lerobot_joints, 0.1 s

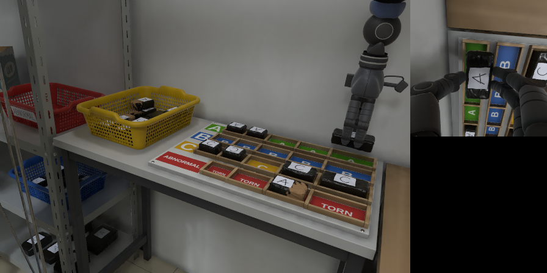R joints 81 62 -110 78 -60 2 -81, 751 -644 92, 3 2 -100, -99 -14 -3, 48, tips 0 -36 176, 15 34 178, -15 34 178. Torso joints 893. Base. Camera -124 -772 398, 76 52 -39, 59 -81 5
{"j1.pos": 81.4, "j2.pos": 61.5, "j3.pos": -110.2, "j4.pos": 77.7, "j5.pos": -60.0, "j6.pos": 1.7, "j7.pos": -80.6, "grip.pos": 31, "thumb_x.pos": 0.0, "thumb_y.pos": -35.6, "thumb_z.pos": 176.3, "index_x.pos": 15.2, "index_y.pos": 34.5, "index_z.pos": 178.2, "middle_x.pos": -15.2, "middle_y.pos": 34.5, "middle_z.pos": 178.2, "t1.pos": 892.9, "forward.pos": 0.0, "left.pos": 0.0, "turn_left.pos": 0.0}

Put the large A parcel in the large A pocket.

{"j1.pos": 80.4, "j2.pos": 59.8, "j3.pos": -110.2, "j4.pos": 74.5, "j5.pos": -59.3, "j6.pos": 2.2, "j7.pos": -80.7, "grip.pos": 22, "thumb_x.pos": 0.0, "thumb_y.pos": -28.1, "thumb_z.pos": 174.5, "index_x.pos": 15.2, "index_y.pos": 28.3, "index_z.pos": 176.7, "middle_x.pos": -15.2, "middle_y.pos": 28.1, "middle_z.pos": 176.8, "t1.pos": 893.0, "forward.pos": 0.0, "left.pos": 0.0, "turn_left.pos": 0.0}
